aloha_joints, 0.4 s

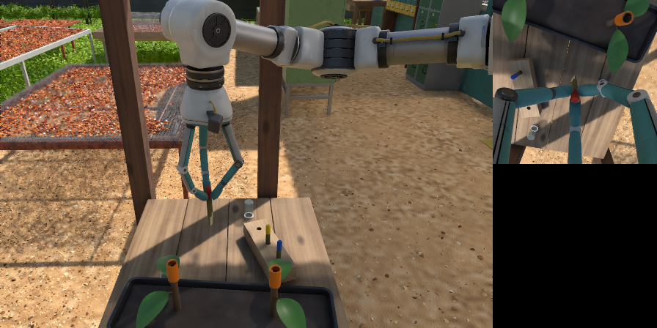R joints 77 37 -62 75 -108 104 -128, 624 -195 1021, 2 0 -100, 94 -33 2, 5, tips 0 -9 198, 7 5 198, -8 5 198. Torso joints 404. Base. Camera 595 392 1390, -6 -88 -47, -100 7 0
[1.340, 0.640, -1.079, 1.312, -1.879, 1.824, -2.226, 0.03, 0.000, -0.009, 0.198, 0.007, 0.005, 0.198, -0.008, 0.005, 0.198, 0.404, 0.000, 0.000, 0.000]

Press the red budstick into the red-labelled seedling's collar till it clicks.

[1.463, 0.386, -1.133, 1.025, -1.907, 1.801, -2.555, 0.11, 0.000, 0.010, 0.190, -0.017, -0.010, 0.185, 0.016, -0.011, 0.185, 0.404, 0.000, 0.000, 0.000]
